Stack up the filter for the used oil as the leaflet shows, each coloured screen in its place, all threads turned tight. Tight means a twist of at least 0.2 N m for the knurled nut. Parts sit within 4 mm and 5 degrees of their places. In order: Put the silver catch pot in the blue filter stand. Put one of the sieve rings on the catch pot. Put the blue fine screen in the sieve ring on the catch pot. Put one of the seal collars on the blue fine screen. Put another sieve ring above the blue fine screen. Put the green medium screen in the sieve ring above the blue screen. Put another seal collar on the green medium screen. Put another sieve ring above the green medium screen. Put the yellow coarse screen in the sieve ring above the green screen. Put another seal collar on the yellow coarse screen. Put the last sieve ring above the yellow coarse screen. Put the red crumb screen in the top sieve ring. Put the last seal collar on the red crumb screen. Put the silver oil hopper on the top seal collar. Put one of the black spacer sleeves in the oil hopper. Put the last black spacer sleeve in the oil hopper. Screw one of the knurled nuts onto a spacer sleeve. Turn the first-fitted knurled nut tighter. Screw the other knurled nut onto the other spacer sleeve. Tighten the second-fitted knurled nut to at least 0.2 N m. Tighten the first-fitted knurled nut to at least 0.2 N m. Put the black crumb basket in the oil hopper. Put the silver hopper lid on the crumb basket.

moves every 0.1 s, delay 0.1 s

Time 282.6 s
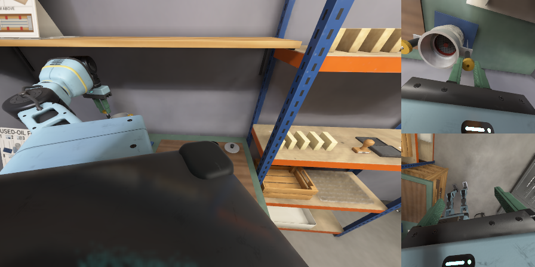C538 R614532212500600500544500410110e589505146 L376585401500600500401500512024e396543328 E564538

L501501502
L499501502
hold
L499501499
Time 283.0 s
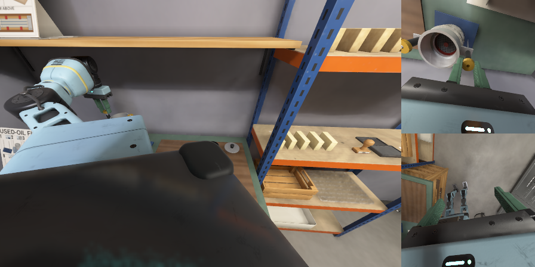C538 R614532212500600500544500410110e589505146 L376585402500600499401500512024e397543329 E564538

L499501498
L499501498
L501501498
L502501498
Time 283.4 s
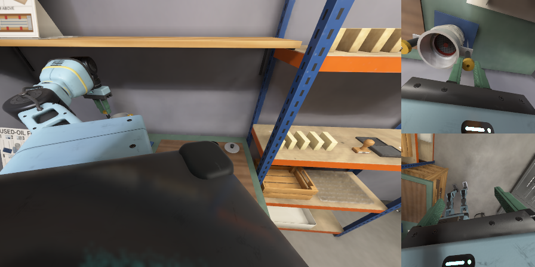C538 R614532212500600500544500410110e589505145 L376586401500600500401500512024e396544328 E564538

L502501500
hold
L500501500
hold
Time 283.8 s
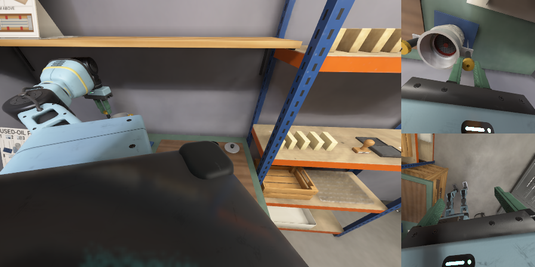C538 R614532212500600500544500410110e589505146 L377586401500600500401500512024e396544328 E564538

hold
L500500500
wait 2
L500500500
L500501500
L500503500
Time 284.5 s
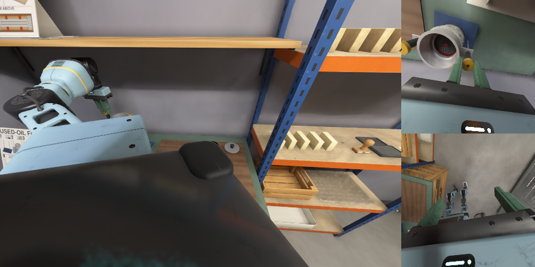C538 R614532212500600500544500410110e589505146 L377586401500600500401500512024e396544328 E564538

L500503500
L500503500
L500503500
L500500500
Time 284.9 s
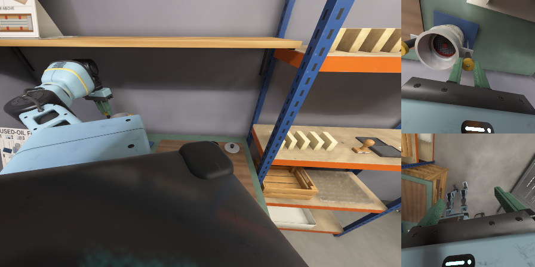C538 R614532212500600500544500410110e589505145 L377588401500600500401500512025e396545328 E564538

hold
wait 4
L500500499500504500500
L500500499500523500500
L500500499500543500500
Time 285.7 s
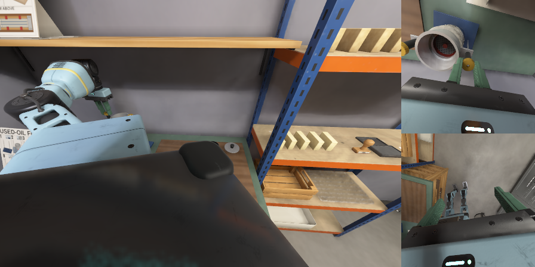C538 R614532212500600500544500410110e589505146 L377588401500600500401500514024e396545328 E564538

L500500499500552500500
L500500499500554500500
L500500499499554501500
L500500499499553501500
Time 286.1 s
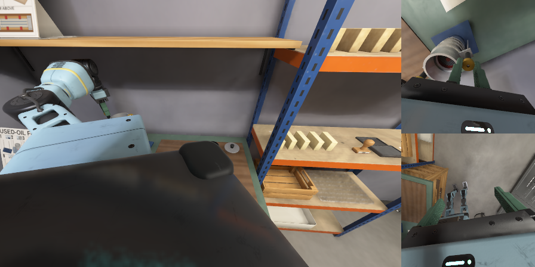C538 R614532212500600500544500410110e589505145 L377588401500600500436500577024e396544327 E564538

L500500499499554500500
L500500499499554500500
L500500499499554500500
L500500499499554500500
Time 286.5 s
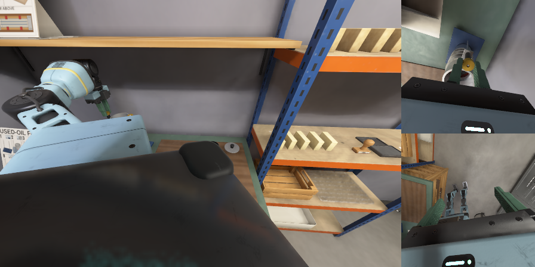C538 R614532212500600500544500410110e589505146 L377588401500600500512500599024e396544327 E564538

L500500499499553500500
L500499499499553501500
L500499499499554501500
L500499499499554501500
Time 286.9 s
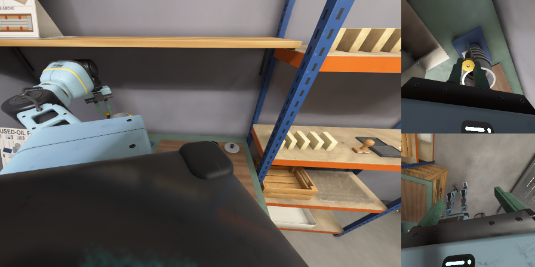C538 R614532212500600500544500410110e589505145 L377588401500600500581500559024e396544327 E564538

L500499499499553501500
L500499499499554501500
L500499499499554501500
L500499499499554501500
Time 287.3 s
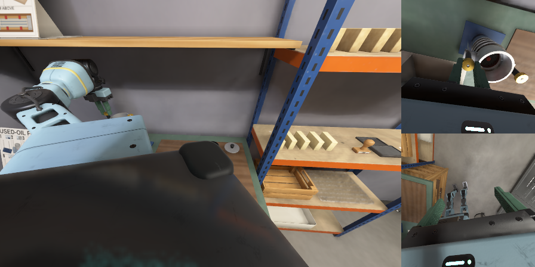C538 R614532212500600500544500410110e589505145 L377588401500600500598500481024e396544327 E564538

L500499499500554501500
L500499499500553500500
L500499499499554500500
L500499499500555501500
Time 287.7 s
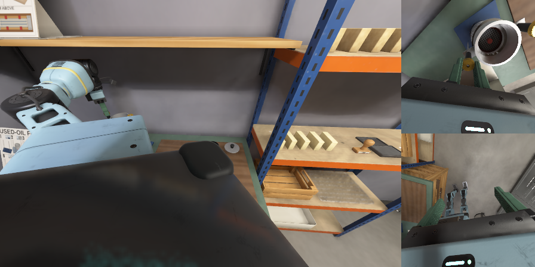C538 R614532212500600500544500410110e589505145 L377588401500600500553500415024e396543327 E564538

L500499499500554501500
L500499499499553500500
L500499499499553500500
L500499499499554500500
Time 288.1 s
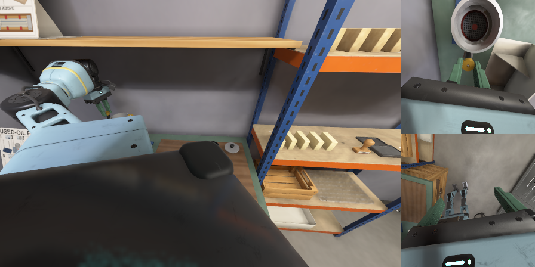C538 R614532212500600500544500410110e589505145 L377588401500600500473500404024e396543327 E564538

L500499499499554501500
L500499499500549501500
L500499499500531500500
hold
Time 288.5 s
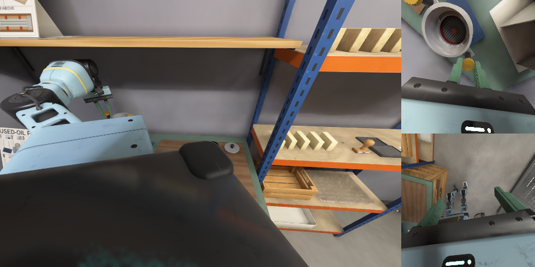C538 R614532212500600500544500410110e589505145 L377588401500600500412500452024e396543327 E564538

hold
hold
L500499499500500500510
L500499499500500500508
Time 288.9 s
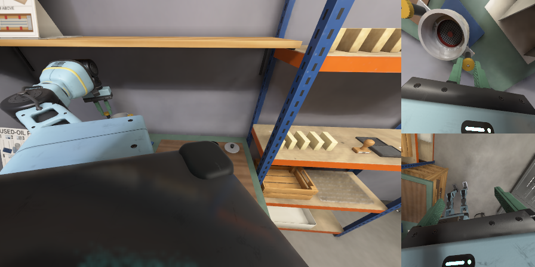C538 R614532212500600500544500410110e589505145 L377588401500600500408500461024e396543327 E564538

hold
hold
L501501501500495500500
L500501501500488500500
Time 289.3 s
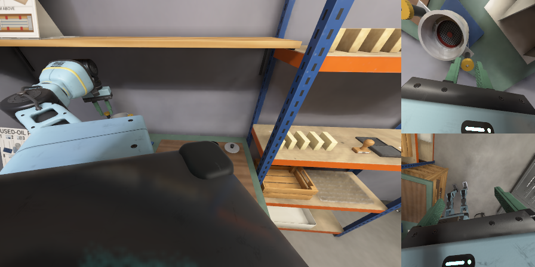C538 R614532212500600500544500410110e589505146 L376588401500600500408500460032e396543327 E564538

L500501501500476500500
L500500500500460500500
L500500500500450500500
L500500500500448500500
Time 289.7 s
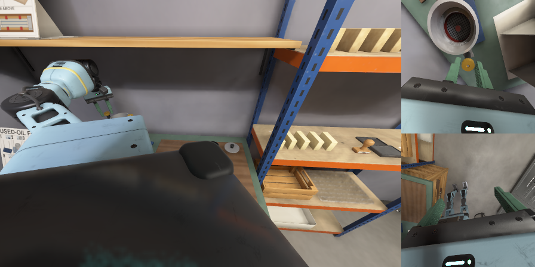C538 R614532212500600500544500410110e589505146 L377588401500600500436500423032e396543327 E564538

L500500500500448500500
L500500500501447500500
L500500500501447500500
L500500500500447499500
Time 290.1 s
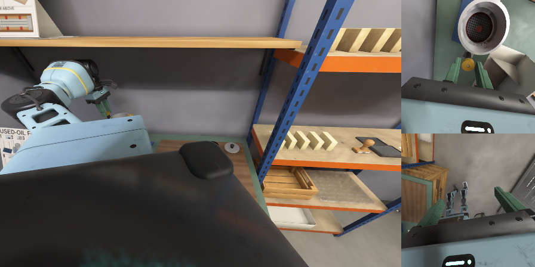C538 R614532212500600500544500410110e589505146 L377588401499600500512500401032e396544327 E564538

L500500500500447499500
L500500500500448500500
L500500500500448500500
L501500500500448500500
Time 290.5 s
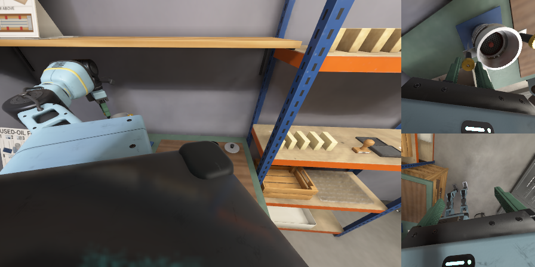C538 R614532212500600500544500410110e589505146 L376588401500600500580500440032e396544328 E564538

L500500500500447500500
L500500500500447500500
L500500500501448500500
L500500500501448500500e499497498
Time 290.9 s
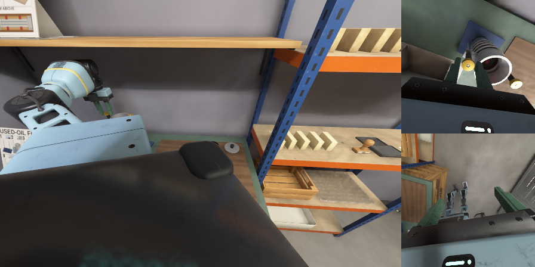C538 R614532212500600500544500410110e589505146 L377588401500600500599500516032e396544328 E564538

L500500499500447500500
L500500499500447500500
L500500500501447499500
L500500500501448499500
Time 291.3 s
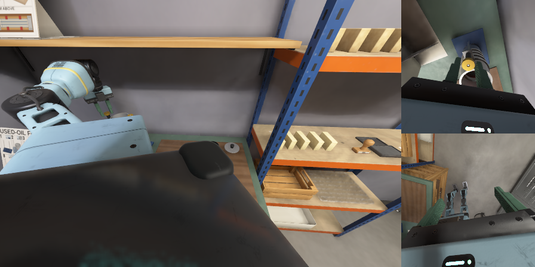C538 R614532212500600500544500410110e589505146 L377588401499600500557500582032e396544328 E564538

L500500500500447500500
L500500500500447500500
L500500500500447500500
L500500500501448500500
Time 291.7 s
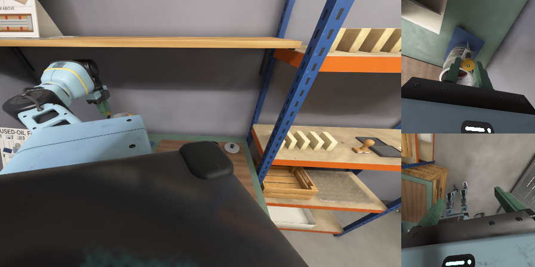C538 R614532212500600500544500410110e589505146 L377588401500600500480500598032e396544328 E564538

L500500501501447500500
L500500500500447500500
L500500500500447500500
L500500500501448500500
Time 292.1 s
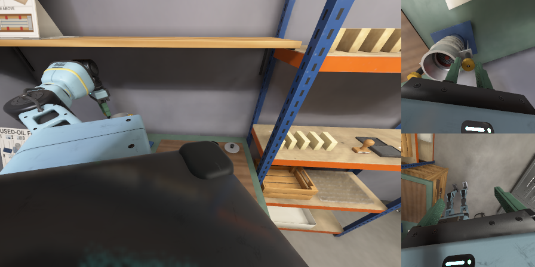C538 R614532212500600500544500410110e589505146 L377588401500600500415500553032e396544328 E564538

L500500500501459500500
L500500500500481500500
hold
hold
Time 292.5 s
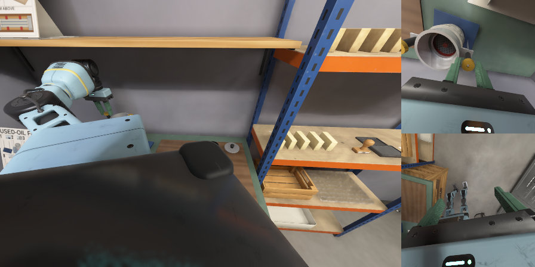C538 R614532212500600500544500410110e589505146 L377588401500600500400500509032e396545328 E564538

L500500500500500500468
hold
hold
hold
L500500500500513500500
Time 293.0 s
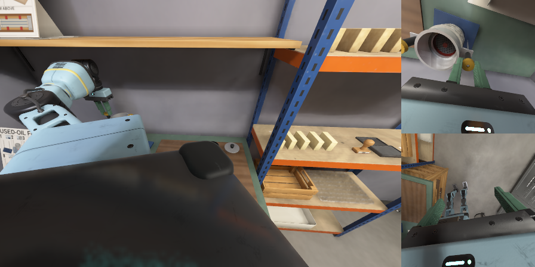C538 R614532212500600500544500410110e589505146 L377588401500600500400500508025e396545328 E564538

L500500500500535500500
L500500500500549500500
L500500500499553500500
L500500500499554500500
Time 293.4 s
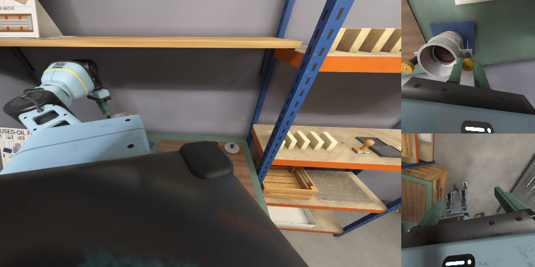C538 R614532212500600500544500410110e589505146 L377588401500600500414500551024e396545328 E564538

L500500500500554500500
L500500500500554500500
L500500500499554500500
L501500500499554500500
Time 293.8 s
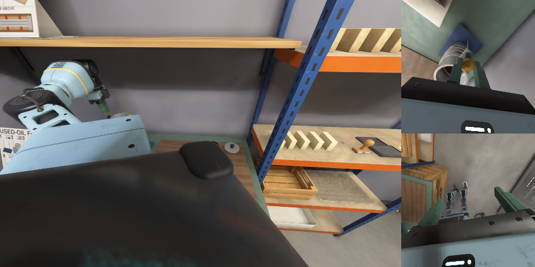C538 R614532212500600500544500410110e589505146 L376588401500600500479500598024e396544328 E564538

L501500500500554500500
L500500500500555501500
L500500500499555501500
L500500500499554500500
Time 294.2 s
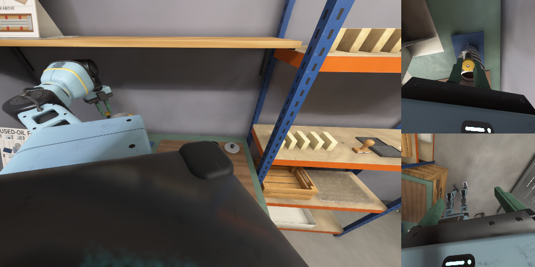C538 R614532212500600500544500410110e589505146 L377588401500600500558500582024e396544327 E564538

L500500499499554500500
L500500499499554501500
L500500499499554501500
L500500499500554501500
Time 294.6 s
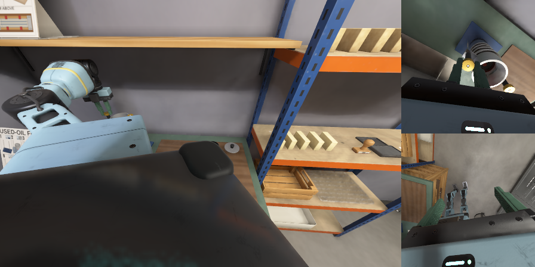C538 R614532212500600500544500410110e589505145 L377588401500600500598500522024e396544327 E564538

L500500500500554501500
L500500499499553501500
L500500499499554501500
L500500499499554501500
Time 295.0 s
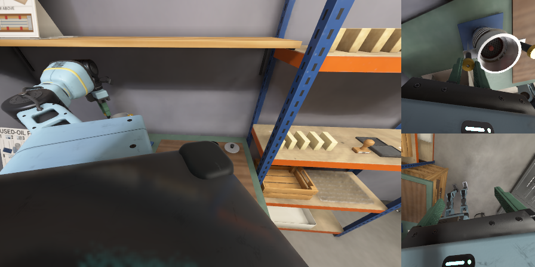C538 R614532212500600500544500410110e589505146 L377588401500600500583500444024e396544327 E564538

L500499500500554500500
L500499500500554500500
L500499500500554500500
L500499500499554500500
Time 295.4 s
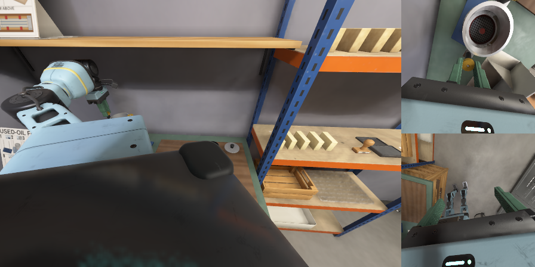C538 R614532212500600500544500410110e589505146 L377588401500600500504500400024e396543327 E564538

L500499500499555501500
L500499500500554501500
L500499500500554500500
L500499500500542500500
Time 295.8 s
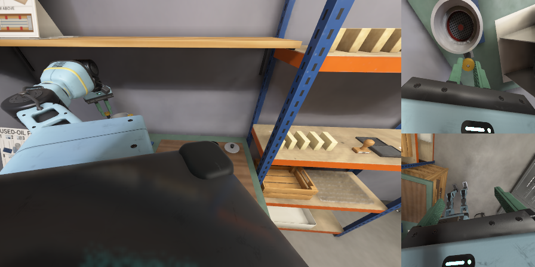C538 R614532212500600500544500410110e589505146 L377588401500600500429500429024e396543327 E564538

L500499500500520500500
hold
hold
hold
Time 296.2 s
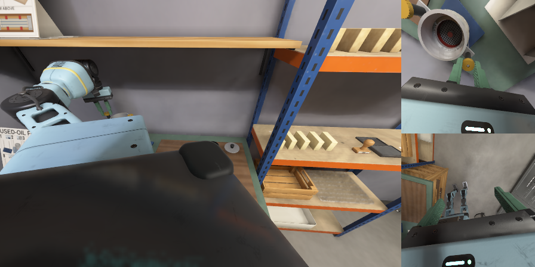C538 R614532212500600500544500410110e589505146 L377588401500600500408500461024e396543327 E564538

hold
hold
L500498500
hold
hold
L500498500500500500510
L500498500500500500508
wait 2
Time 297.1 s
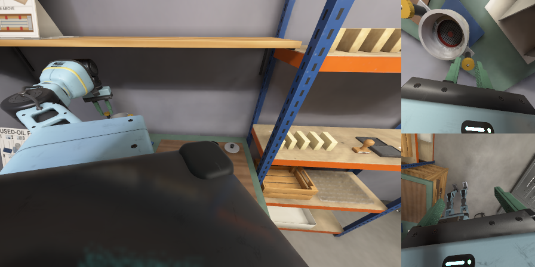C538 R614532212500600500544500410110e589505146 L376588401500600500408500461032e396543327 E564538

L500501500500496500500
L500501500500489500500
L500501500500476500500
L500500500500460500500
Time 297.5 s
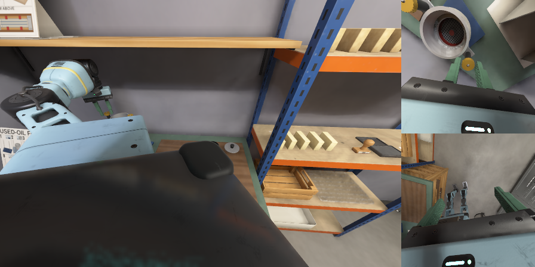C538 R614532212500600500544500410110e589505146 L377588401500600500411500454032e396543327 E564538

L500500500500450500500
L500500500500447500500
L500500500500447500500
L500500500500447500500
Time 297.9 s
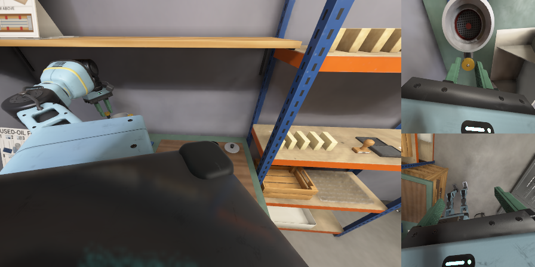C538 R614532212500600500544500410110e589505146 L376588401500600500462500408032e396543328 E564538

L501500500500447500500
L501500500501448500500
L500500500501448500500
L499500499500447500500
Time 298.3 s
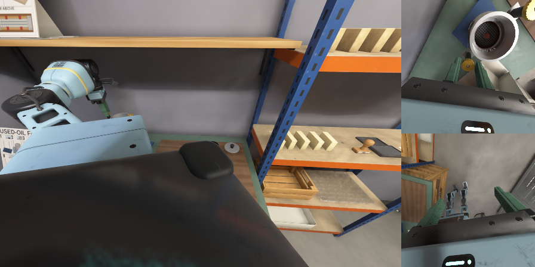C538 R614532212500600500544500410110e589505146 L377588401500600500549500413032e396544327 E564538

L500500500500447499500
L500500500500448499500
L500500500500448500500
L500500500500447500500
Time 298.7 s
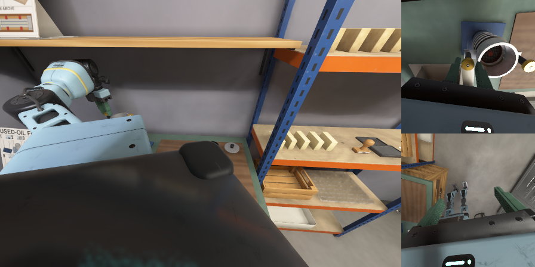C538 R614532212500600500544500410110e589505146 L377588401500600500594500466032e396544328 E564538

L500500500501447500500e499497499
L500500500501447500500
L500500500500447500500
L500500500500448500500
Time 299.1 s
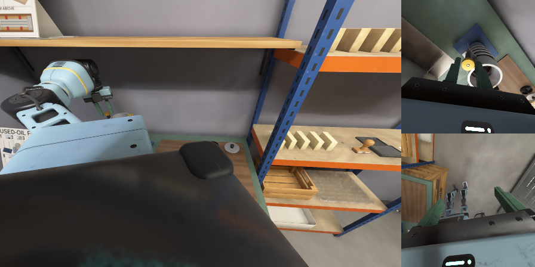C538 R614532212500600500544500410110e589505146 L377588401500600500589500545032e396543327 E564538

L500500500500447500500
L500500500501448500500
L500500500501448500500
L500500500501447499500
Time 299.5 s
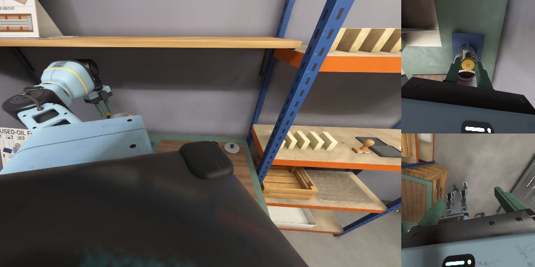C538 R614532212500600500544500410110e589505146 L377588401499600500520500598032e396544328 E564538

L500500500500447499500
L500500500500448500500
L500500500500447500500
L500500500501447500500
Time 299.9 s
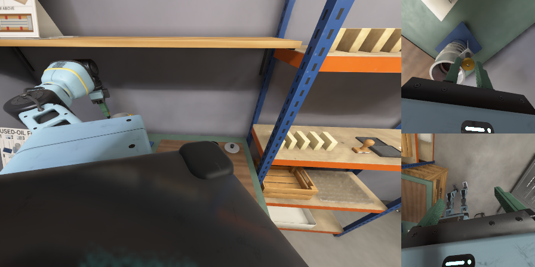C538 R614532212500600500544500410110e589505146 L377588401500600500443500582032e396544328 E564538

L500500500501448500500
L500500500500447500500
L500500500500459500500
L500500500500481500500
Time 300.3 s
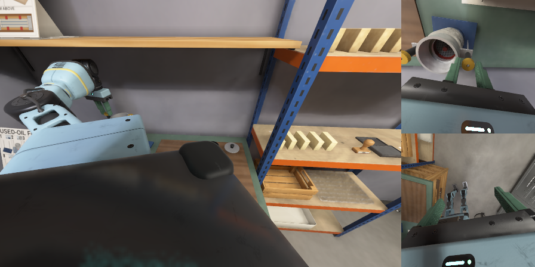C538 R614532212500600500544500410110e589505146 L377588401500600500402500518032e396545328 E564538

L500500500
hold
L500500500500501500468
hold
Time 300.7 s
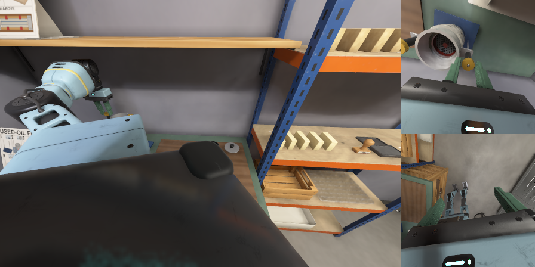C538 R614532212500600500544500410110e589505146 L377588401500600500400500509032e396545328 E564538

hold
hold
L500500500500512500500
L500500500500534500500
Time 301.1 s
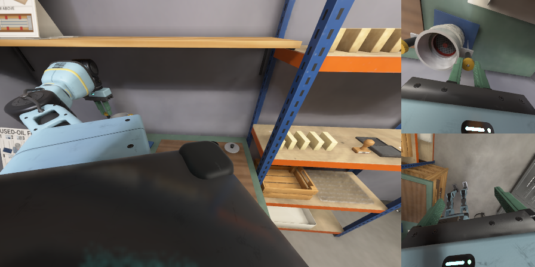C538 R614532212500600500544500410110e589505146 L377588401500600500401500512025e396545328 E564538

L500500500500549500500
L500500500500554500500
L500500500500554500500
L500500500500554501500
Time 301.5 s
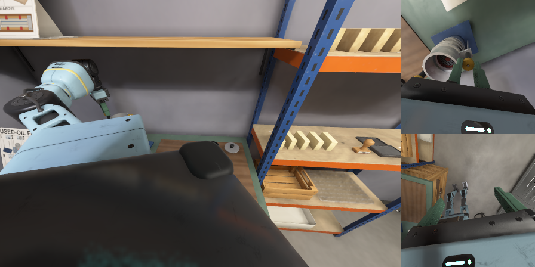C538 R614532212500600500544500410110e589505146 L377588401500600500434500575024e396545328 E564538

L500500500500554501500
L500500500499554500500
L500500500499555500500
L501500500499554500500
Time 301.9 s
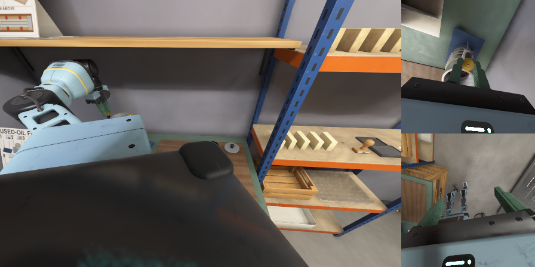C538 R614532212500600500544500410110e589505146 L376588401500600500510500599025e396544328 E564538

L501500500499554500500
L500500500500554501500
L500500500500554501500
L500500500499554500500
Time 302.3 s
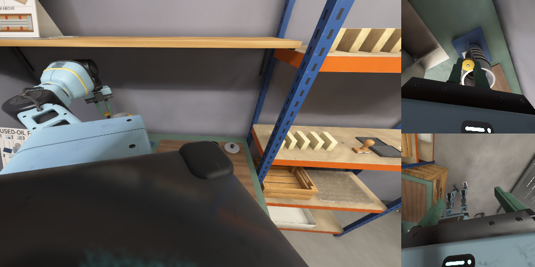C538 R614532212500600500544500410110e589505146 L377588401500600500573500568024e396544327 E564538

L500500500499554500500
L500500500499555501500
L500500500500555501500
L500500500500554501500
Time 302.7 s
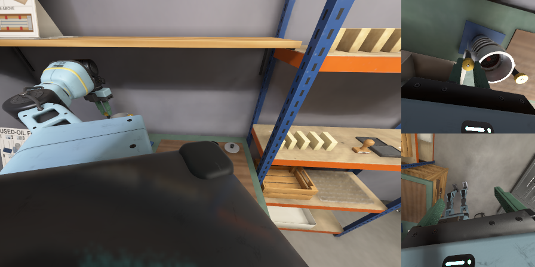C538 R614532212500600500544500410110e589505146 L377588401500600500598500481024e396544328 E564538

L500500500500554501500
L500500500500554501500
L500500500500554501500
L500500500500554501500
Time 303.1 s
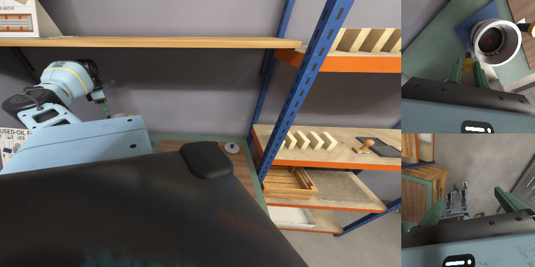C538 R614532212500600500544500410110e589505146 L377588401500600500561500421024e396544328 E564538

L500500500500554500500
L500500500500554500500
L500500500500554501500
L500500500499555501500
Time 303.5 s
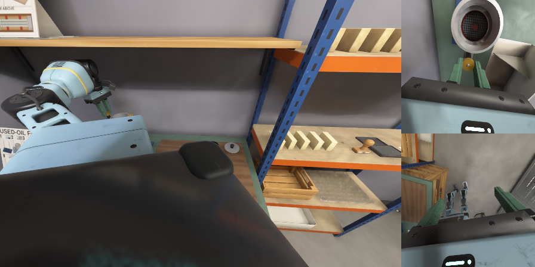C538 R614532212500600500544500410110e589505146 L377588401500600500484500401024e396543327 E564538

L500500500499554500500
L500500500499553500500
L500500500500542500500
L500500500500521500500
